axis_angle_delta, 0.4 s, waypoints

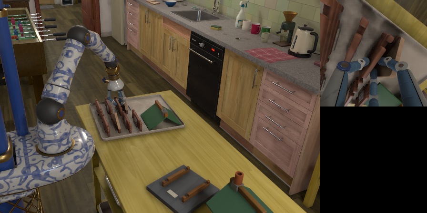R 452 339 55, 14 -1 -99, 99 -7 14, 24, tips 0 -20 147, 17 10 146, -17 10 147. Base. Camera -30 -1207 900, 38 79 -47, 91 -41 4

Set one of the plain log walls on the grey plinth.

position: 0.0 0.0 0.0; gripper: 1.4; thumb: 0.0 0.3 0.0; index: -0.4 -0.3 0.0; middle: 0.4 -0.3 0.0
base: 0.0 0.0 0.0
